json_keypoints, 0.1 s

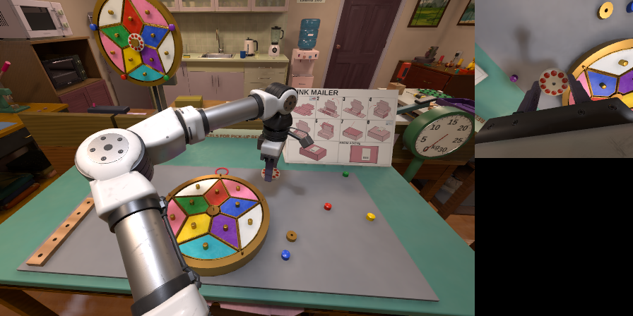R 728 -64 967, 1 0 -100, -95 31 -1, 53. Base. Head 4 35. Camera 258 6 1341, 82 6 -57, 7 -100 0
{"arm": {"points": [727.0, -63.7, 1087.5, 762.7, -75.4, 967.8, 693.1, -52.6, 967.2]}, "base": [0.0, 0.0, 0.000], "head": [0.069, 0.610]}

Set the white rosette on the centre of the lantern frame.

{"arm": {"points": [697.1, -18.6, 1088.3, 729.7, -29.8, 968.2, 664.2, -6.2, 968.4]}}
